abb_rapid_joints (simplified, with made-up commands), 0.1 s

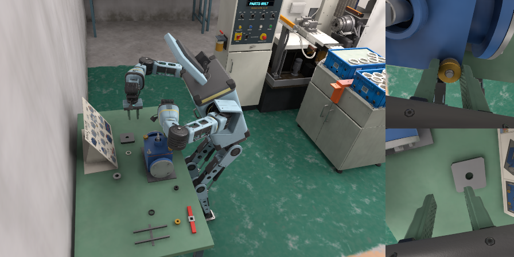R joints 121 19 -90 90 -83 92 -18, 505 -47 211, 0 0 -100, 100 -1 0, 38. L joints 124 34 -95 133 95 -85 -85, 332 105 177, 1 0 -100, -8 -100 0, 29. Torso joints 430. Base. Camera 649 1460 1357, -26 -73 -63, -96 28 8
T_ROB_R: MoveAbsJ [121.3,18.5,-90.3,89.9,-82.8,91.8,-18.0], v10, fine, tool0;
T_ROB_R: g_MoveTo 38.4;
T_ROB_L: MoveAbsJ [123.7,33.9,-95.2,133.4,95.2,-84.5,-85.4], v10, fine, tool0;
T_ROB_L: g_MoveTo 28.7;
Set_torso [430.5];
Set_base [0.0,0.0,0.0];

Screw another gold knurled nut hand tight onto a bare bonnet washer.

T_ROB_R: MoveAbsJ [121.3,18.6,-90.4,90.2,-82.8,91.8,-17.9], v20, fine, tool0;
T_ROB_L: MoveAbsJ [122.2,33.8,-93.7,133.4,95.3,-85.8,-110.6], v60, fine, tool0;
T_ROB_L: g_MoveTo 22.9;
Set_base [0.0,0.1,0.0];
